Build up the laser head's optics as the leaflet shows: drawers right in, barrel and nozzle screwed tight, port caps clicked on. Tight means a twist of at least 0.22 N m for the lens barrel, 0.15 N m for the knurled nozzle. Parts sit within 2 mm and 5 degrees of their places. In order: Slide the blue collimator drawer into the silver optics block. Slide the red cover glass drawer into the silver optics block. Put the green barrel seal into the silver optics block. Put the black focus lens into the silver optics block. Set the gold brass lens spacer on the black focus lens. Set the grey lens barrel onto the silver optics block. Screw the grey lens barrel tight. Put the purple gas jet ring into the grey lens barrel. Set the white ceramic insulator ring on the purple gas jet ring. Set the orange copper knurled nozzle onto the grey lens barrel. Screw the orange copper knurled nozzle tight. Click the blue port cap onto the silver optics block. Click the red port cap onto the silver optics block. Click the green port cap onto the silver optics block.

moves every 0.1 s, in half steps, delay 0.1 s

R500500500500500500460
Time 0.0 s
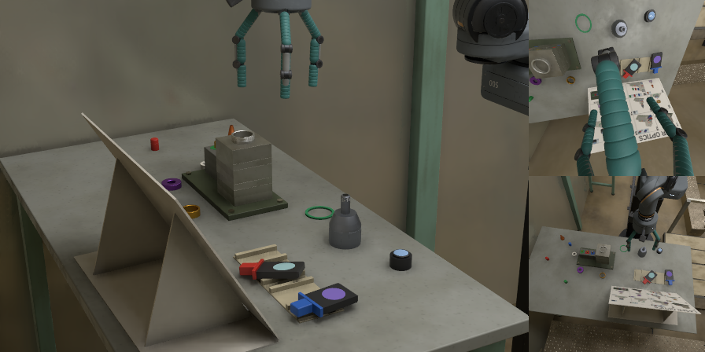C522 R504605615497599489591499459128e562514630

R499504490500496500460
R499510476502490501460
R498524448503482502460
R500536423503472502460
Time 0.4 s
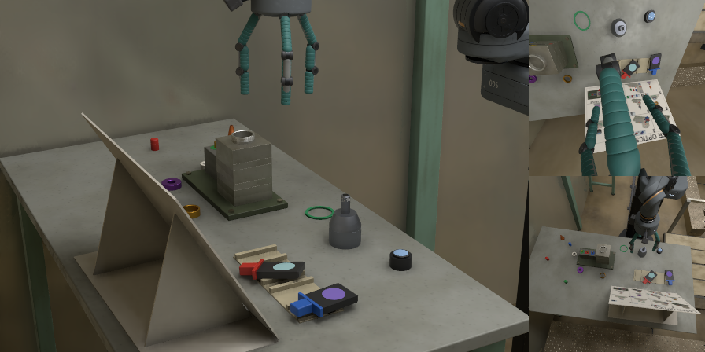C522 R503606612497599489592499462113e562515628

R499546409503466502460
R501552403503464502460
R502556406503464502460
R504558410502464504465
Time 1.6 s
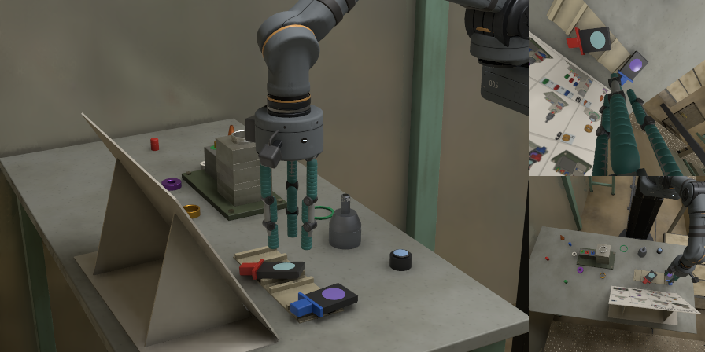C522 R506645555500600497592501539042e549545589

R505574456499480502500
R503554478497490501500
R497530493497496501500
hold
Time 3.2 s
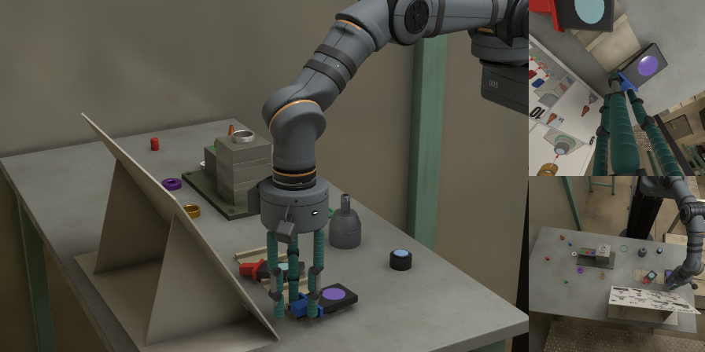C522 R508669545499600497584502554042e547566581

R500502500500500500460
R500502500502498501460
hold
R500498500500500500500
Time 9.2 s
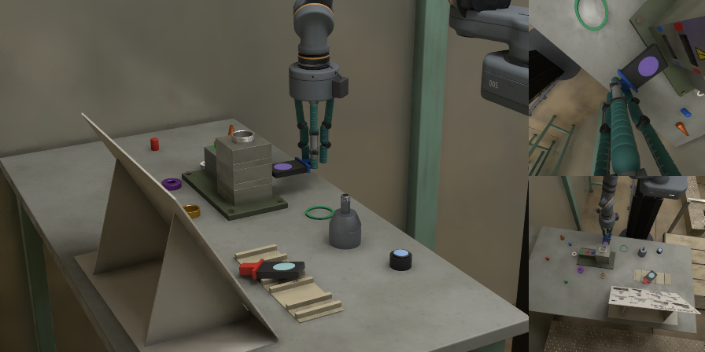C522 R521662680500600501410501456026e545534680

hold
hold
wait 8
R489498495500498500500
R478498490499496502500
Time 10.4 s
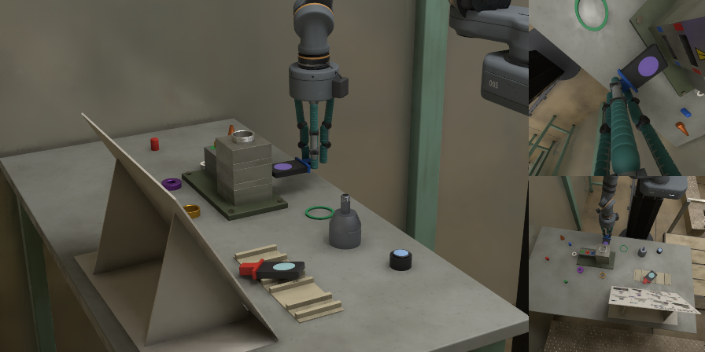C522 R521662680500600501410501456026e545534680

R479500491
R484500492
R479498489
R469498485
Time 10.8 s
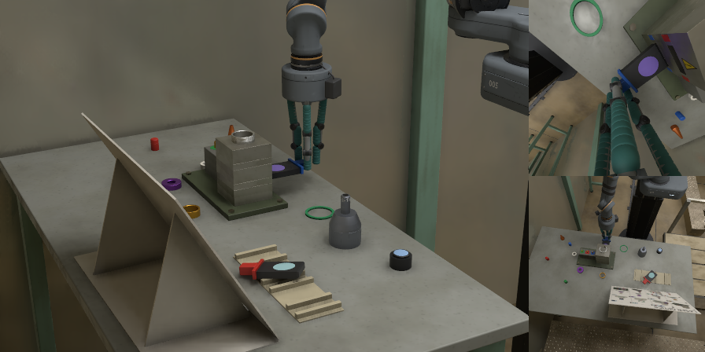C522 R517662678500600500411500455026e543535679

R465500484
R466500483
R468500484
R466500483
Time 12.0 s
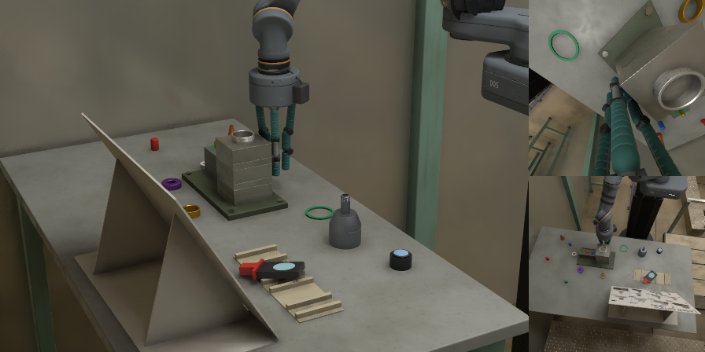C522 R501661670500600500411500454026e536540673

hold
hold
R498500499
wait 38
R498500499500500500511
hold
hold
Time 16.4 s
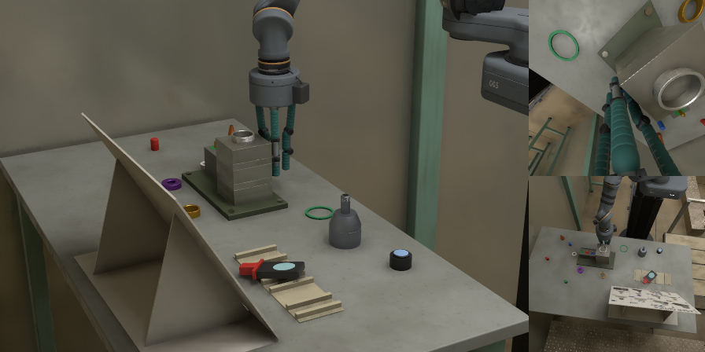C522 R501661670500600500411500454030e536540673

hold
hold
R507488504
R513474506
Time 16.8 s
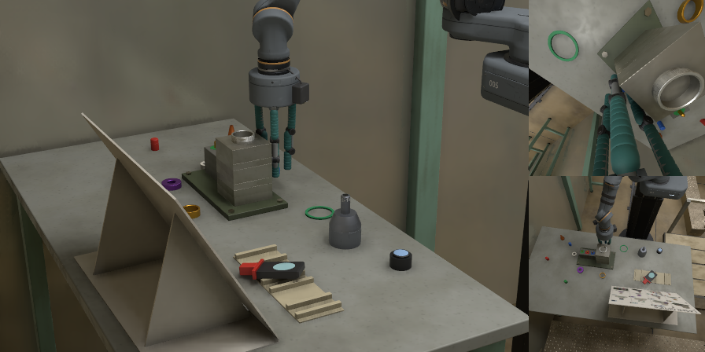C522 R501661670500600500411500454037e536540673

R522462500500506500500
R532458492500516500500
R536458481498526499500
R537460472498532499500
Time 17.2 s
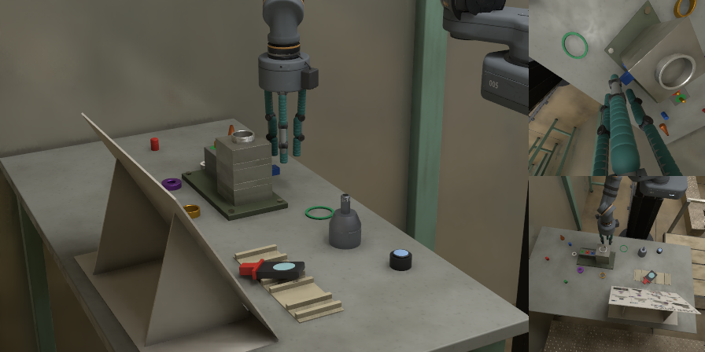C522 R507653669499600500408499462037e542533673

R536464466498536499500
R535468465499538497500
R532472466498538496500
R527476465497538498500
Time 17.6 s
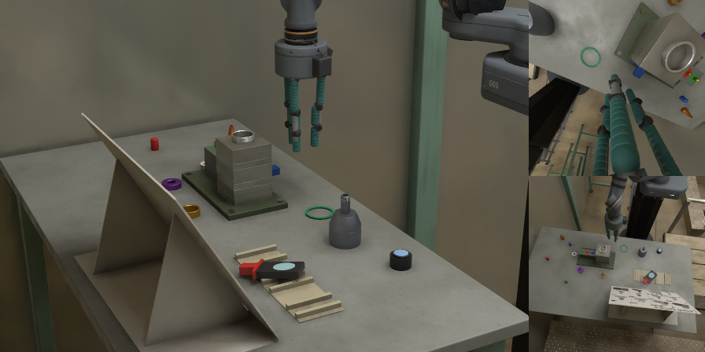C522 R515645662499600499401499489037e550525670

R525478466497538498500
R523480468499536497500
R522482466499536497500
R519482467497538498500
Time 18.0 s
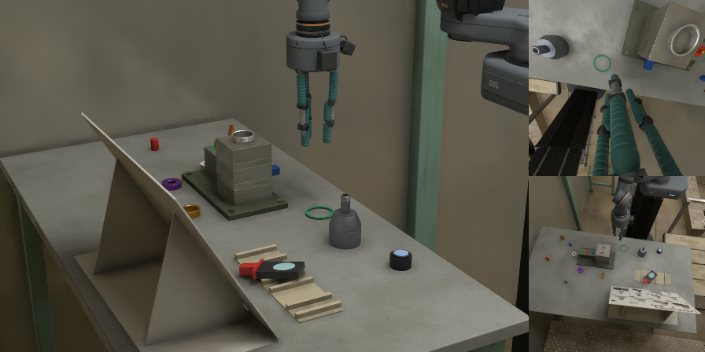C522 R520640655500600498402500518037e555520666

R516484468497538498500
R516486468498538496500e515494491
R515486467498536496500
R511486469499536497500
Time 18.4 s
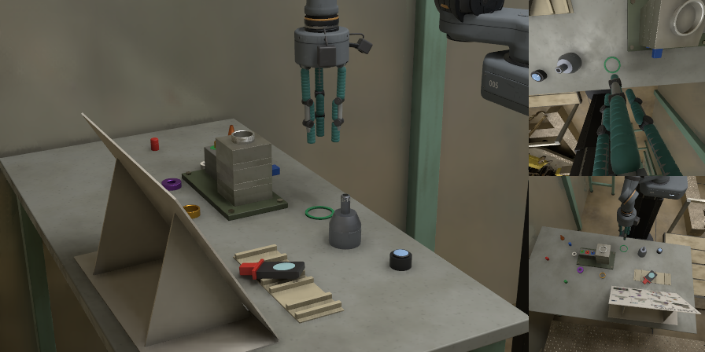C522 R524636647500600496411502546037e559517663

R509490468499538497500
R509492468497538498500
R508492469497538498500
R505492470498538496500
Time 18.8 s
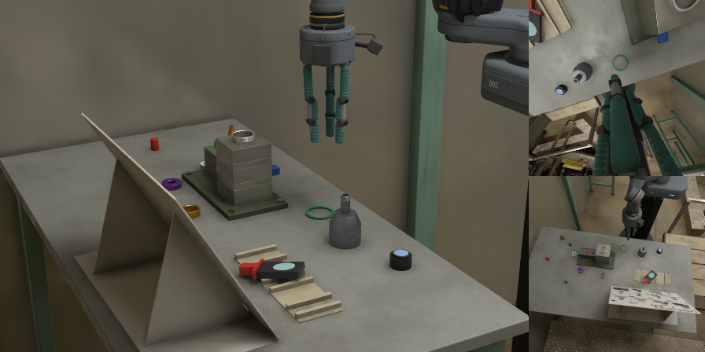C522 R526634641501600495425504567037e561516660

R504492469499536497500
R502494468499536497500
R501496469498536496500
R500496471498538496500
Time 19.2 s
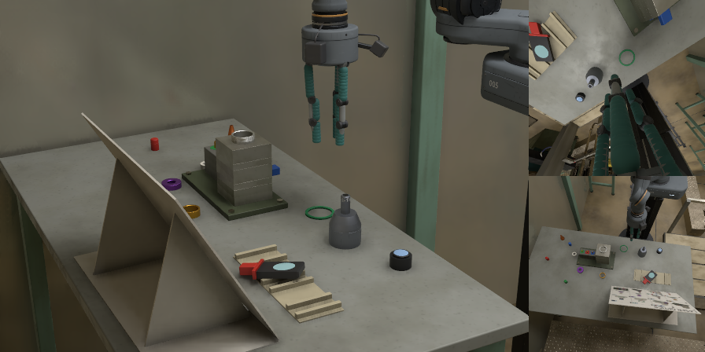C522 R527632633501600493451507587037e562515656

R500498471499538497500
R498498470499536497500
R496500469498536496500
R494500470498538496500
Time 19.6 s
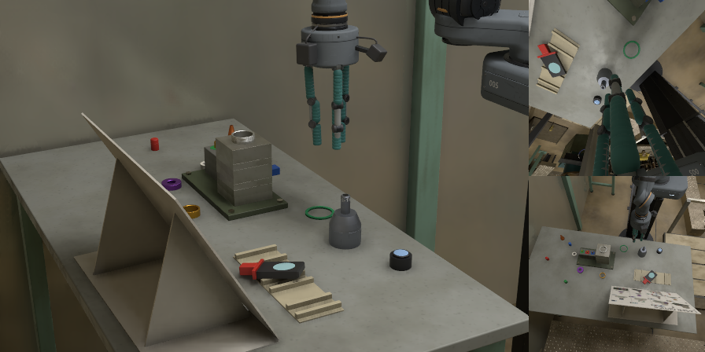C522 R527632628502600492474508596037e561515652

R491502473499538497500
R492502471499536497500
R491504470498536496500
R488504471498538496500
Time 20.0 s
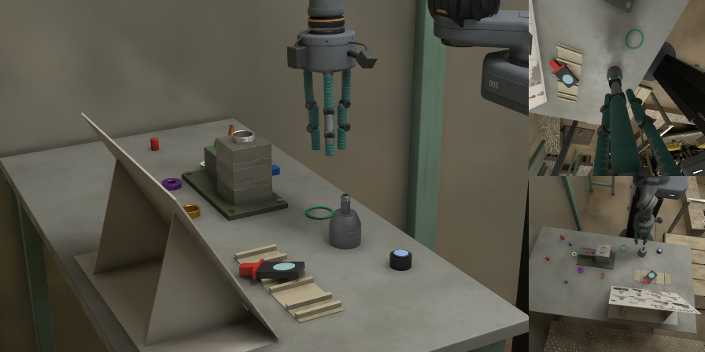C522 R525632621502600490503509599037e559516648

R487506472499538497500
R487506472499536497500
R484508473498536496500
R484508473498538496500
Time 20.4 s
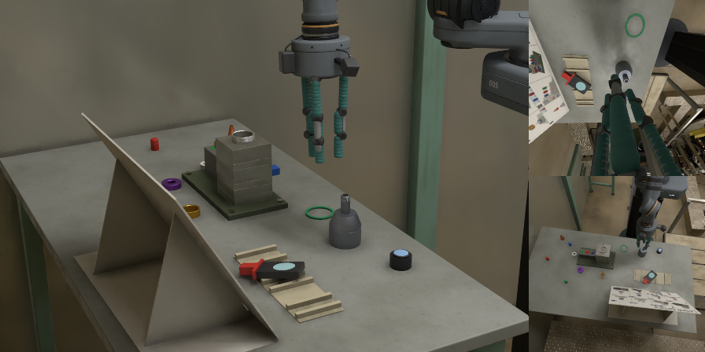C522 R522633615502599489532510594037e556517643

R481510474498538496500
R480510473501536496500
R477512473501536496500
R477514473498536496500
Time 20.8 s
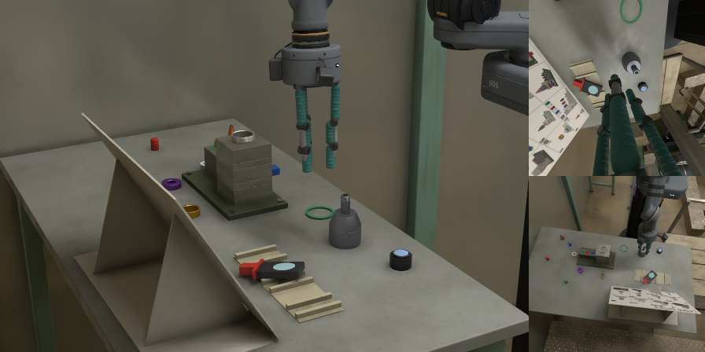C522 R518636608503599487561508579037e552520638

R477514473498538496500
R474514474499538494500
R472516473499536494500
R471518474499536497500
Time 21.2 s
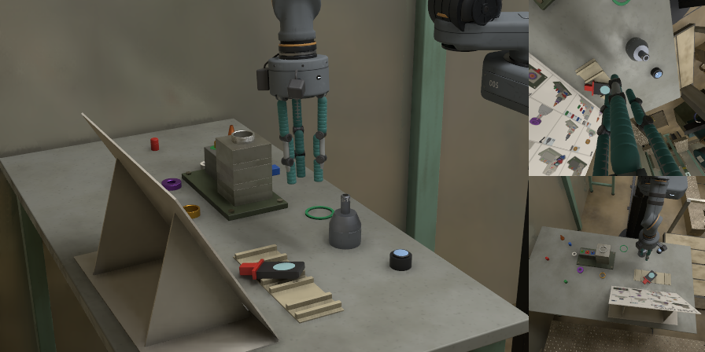C522 R512639602503599485581506558037e547524634

R469520475499538497500
R466520475499538494500
R466522475499536494500
R464526474499536494500
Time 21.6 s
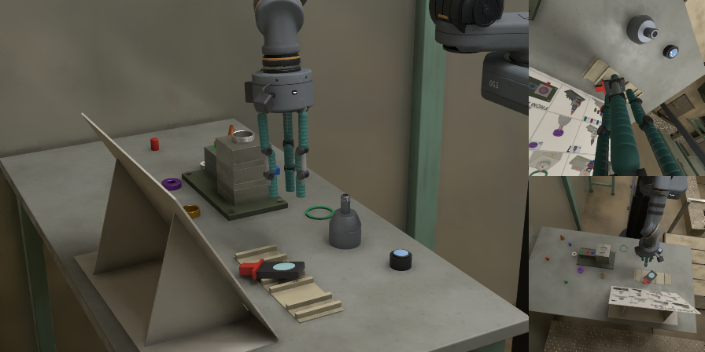C522 R506643597503599484593503536037e542530629

R461528475499536494500
R461528475499536494500
R458532477499538497500
R456536476499538497500
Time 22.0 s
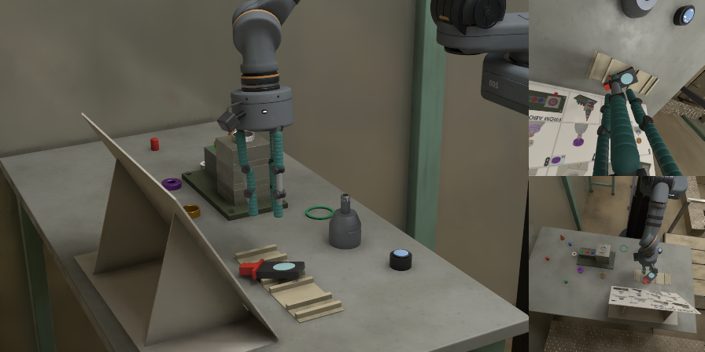C522 R497650591504598483600497505037e535539624

R456540476499534494500
R455544478499532494500
R466542483499524497500
R483536489500512500500
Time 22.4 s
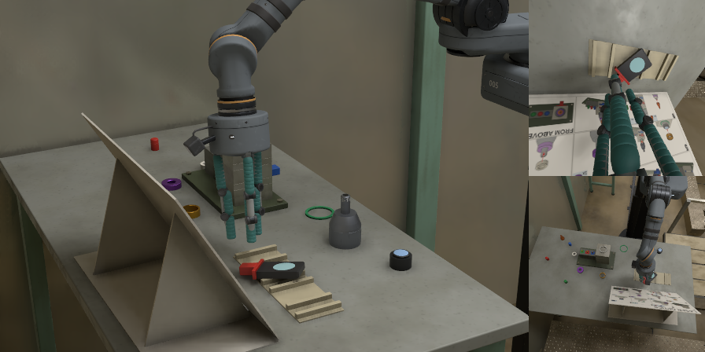C522 R487659586505598481597492479037e529551620

R494520494
hold
hold
R498514499499500502500
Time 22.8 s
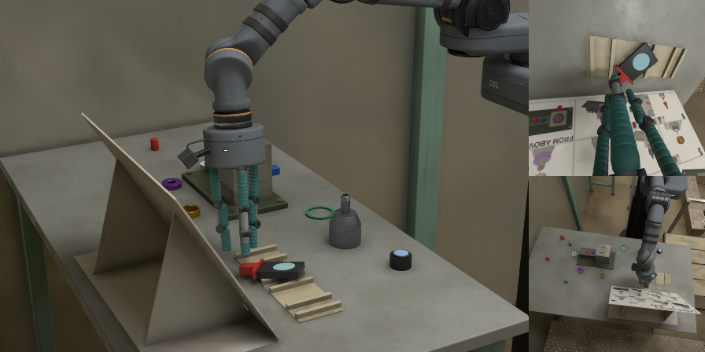C522 R486663585504598481597492476037e527557618

R498530496
R498536492
R498532492
R501518496
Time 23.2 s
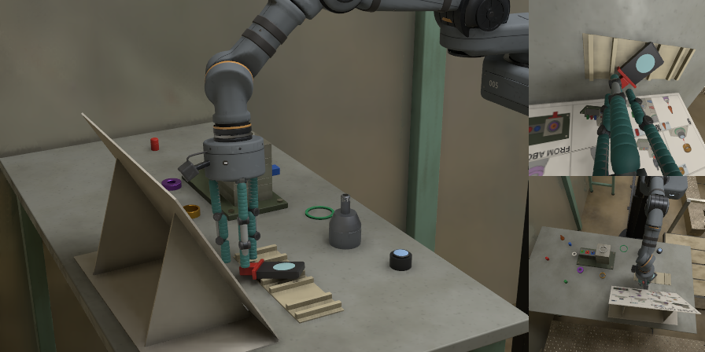C522 R486669584504598481597492476037e527561617

hold
hold
R501510498
R503514499
hold
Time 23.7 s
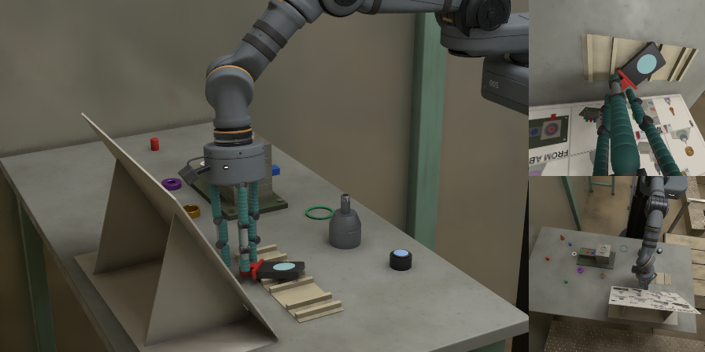C522 R486670584503598481597492476037e526562617

hold
hold
R501514496497500501463
hold
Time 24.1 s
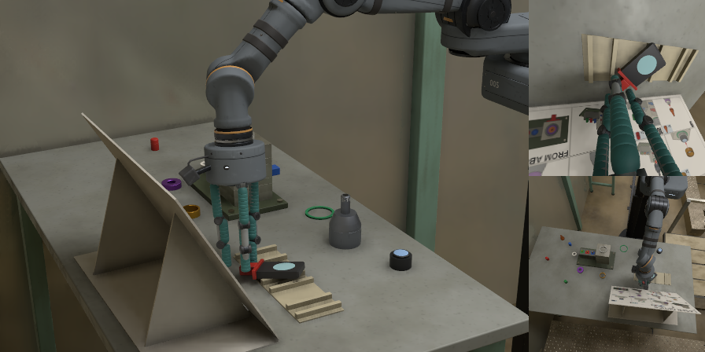C522 R486670584503598482597492476037e526562617

hold
hold
hold
hold
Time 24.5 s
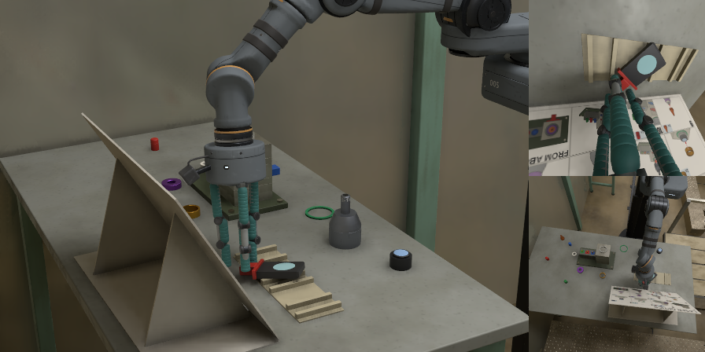C522 R486670584503598481597492476035e526562617

hold
R497510493
R498498492499498502500
R503482492499496502500
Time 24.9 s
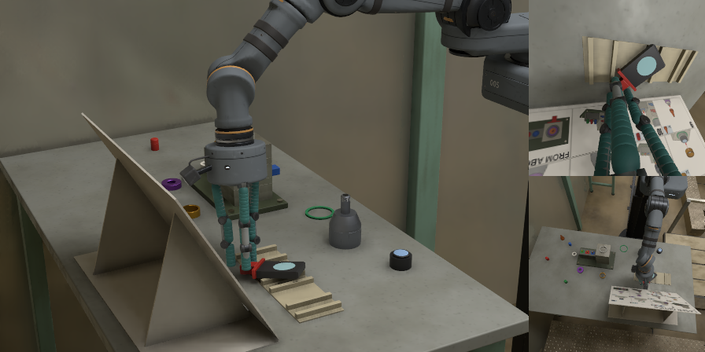C522 R487670584504598481597492476027e526562617

R517458496498486503500
R536438504499476504500
R546436506501468506500e530432512
R547444504501464506500
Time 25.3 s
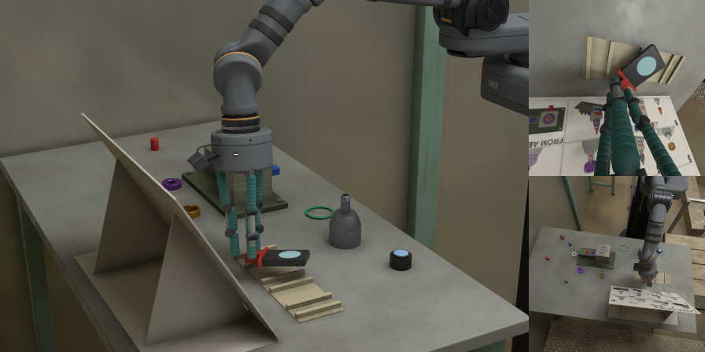C522 R490662583502598481599495486026e530552617

R543452507501462503500
R542456508501462503500
R541460510502462504500
R541462514502464504500
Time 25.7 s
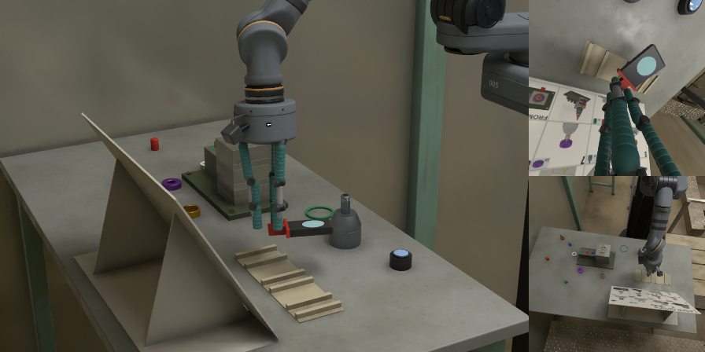C522 R500651585502598482599500514026e537540620

R538464515502464504500
R535466516501462503500
R535470516501462503500
R534472517502464504500
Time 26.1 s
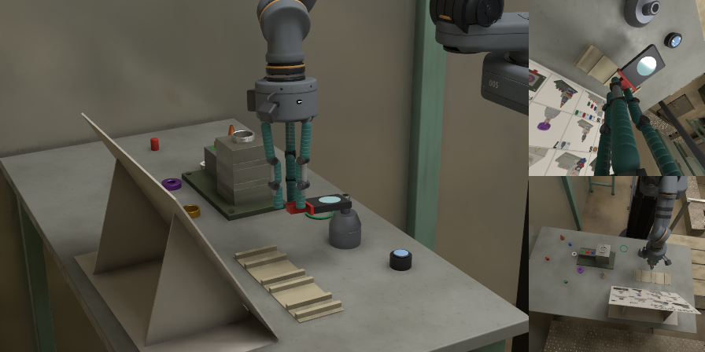C522 R508643588502599484591505541026e543531623

R533472519502464504500
R530474520501464503500
R529476521501464503500
R528478523502464504500
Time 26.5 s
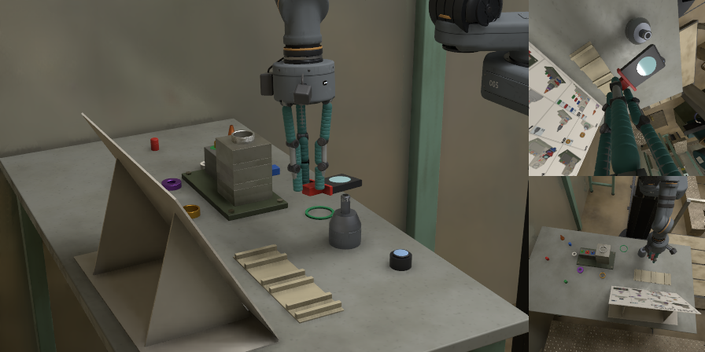C522 R515637592502599486576508565026e550525627

R528480523502464504500
R525482524501462503500
R524484525501462503500
R523484527502464504500
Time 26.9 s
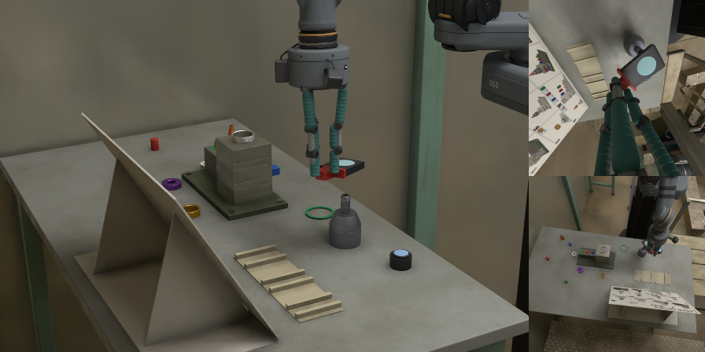C522 R521632597502599487554510584026e555520632

R523486527502464504500
R521488526501464503500
R520488527501464503500
R518490531502464504500
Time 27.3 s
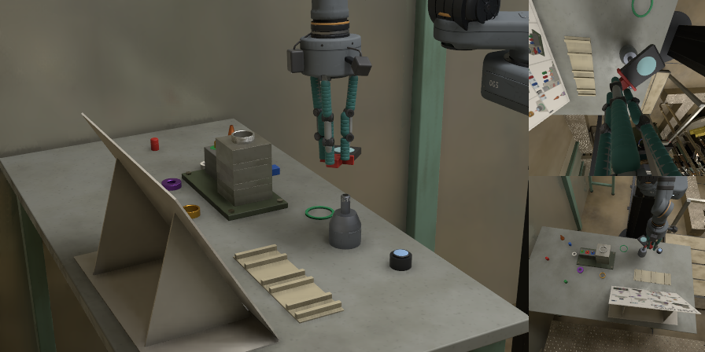C522 R526629603502599488528511595026e560516637

R518492531502464504500
R518492531502464501500
R517492533502464501500
R514496533502464504500
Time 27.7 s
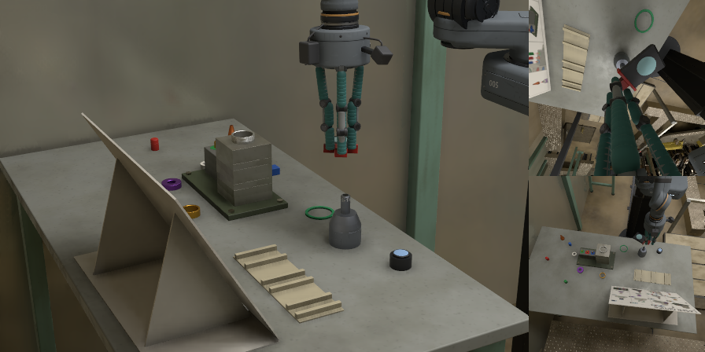C522 R530627610502599490499510599026e564514643

R513498535502464504500
R512498536502464501500
R512498536502462501500
R509500537503464502500
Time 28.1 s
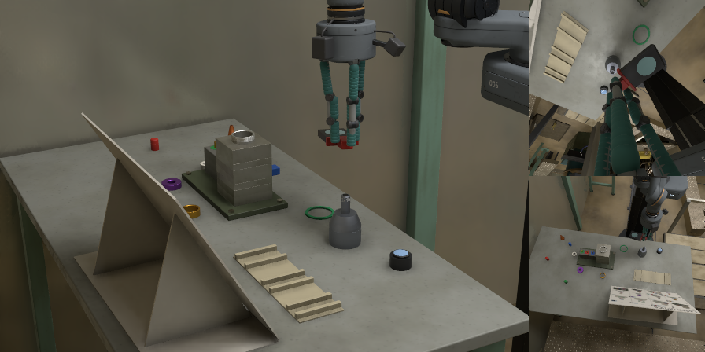C522 R533627617502600491471509595026e567512648

R508502539503464502500
R508502539501464503500
R507504540501464503500
R506504542502462504500
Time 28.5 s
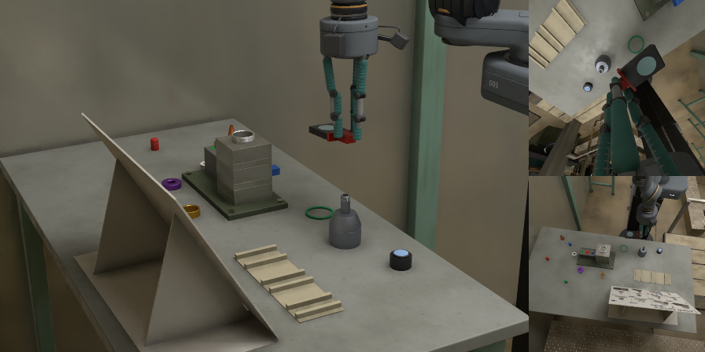C522 R535627626502600492446507584026e569511653

R506506542503462502500
R503508543502464501500
R501510543502464501500
R499512545503464502500
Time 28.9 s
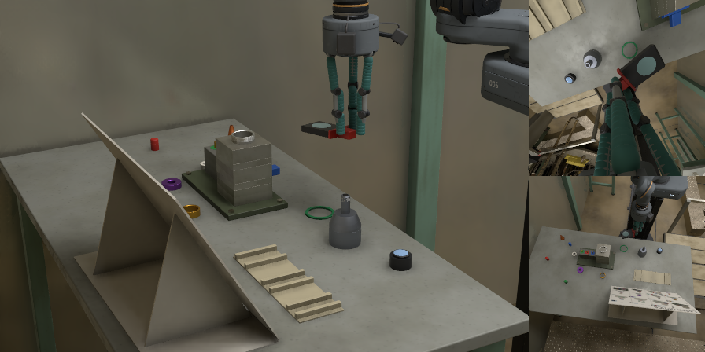C522 R536628634501600494426505567026e570511659

R501512546503464502500
R498512547501464503500
R496514547501462503500
R494516549503462502500
